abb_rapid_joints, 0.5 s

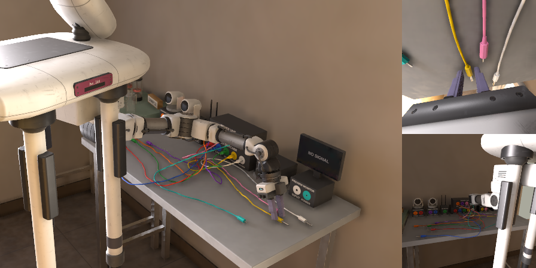R joints 13 78 86 92 -80 -72 4, 490 -554 872, -13 -36 -92, 95 -32 0, 26. Torso joints 649. Base. Camera -817 -965 1729, 80 45 -40, 51 -86 6
MoveAbsJ [13.4,78.4,86.2,92.1,-80.3,-71.7,4.3], vmax, fine, tool0;
g_MoveTo 25.6;
Set_torso [648.8];
Set_base [0.0,0.0,0.0];

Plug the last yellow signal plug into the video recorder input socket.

MoveAbsJ [13.5,78.1,86.5,91.9,-80.0,-71.6,4.6], vmax, fine, tool0;
g_MoveTo 0.0;
Set_base [-0.1,0.0,0.0];
